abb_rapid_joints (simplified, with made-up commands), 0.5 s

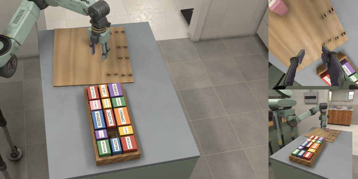R joints -61 109 70 107 -115 -102 80, 659 23 999, 0 -1 -100, 75 -67 1, 53. Torso joints 607. Base. Camera 462 -1129 2136, 21 61 -76, 97 -23 8
MoveAbsJ [-61.2,109.0,70.2,107.0,-114.7,-101.8,79.9], v10, fine, tool0;
g_MoveTo 53.3;
Set_torso [606.7];
Set_base [0.0,0.0,0.0];

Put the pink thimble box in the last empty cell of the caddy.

MoveAbsJ [-75.2,108.5,72.4,99.7,-111.7,-103.2,73.8], v300, fine, tool0;
